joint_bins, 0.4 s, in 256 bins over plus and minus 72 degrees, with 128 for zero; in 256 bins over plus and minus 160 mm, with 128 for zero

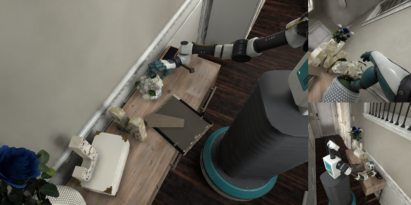R joints 28 23 54 129 -58 -106, 623 -216 906, 68 60 -42, 32 29 91, 88, tips 15 5 125, 21 110 122, 4 105 125, -12 113 118, -29 117 93. Torso joints 380. Base. Camera 542 472 1798, 8 -51 -86, -100 -6 -6

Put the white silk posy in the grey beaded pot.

122 132 137 131 130 131 255 128 123 127 128 131 126 128 131 127 128 130 126 127 130 126 128 128 128 128
